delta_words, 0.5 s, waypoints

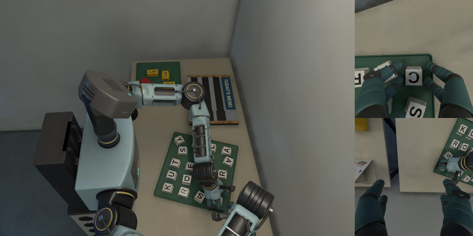R 183 860 243, 0 100 0, -8 0 100, 112, tips 19 -66 131, 19 66 131, -19 66 131, -19 -66 131. L 177 1130 430, 36 93 -11, -30 0 -95, 44, tips 19 30 131, 19 -30 131, -19 -30 131, -19 30 131. Base. Camera 1162, 0 80 60, 100 0 0

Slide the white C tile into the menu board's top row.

R right 0 tipaway 0t500500500i500500500m500500500r500500500 L left 1 down 1 close 12t500494500i500507500m500507500r500496501
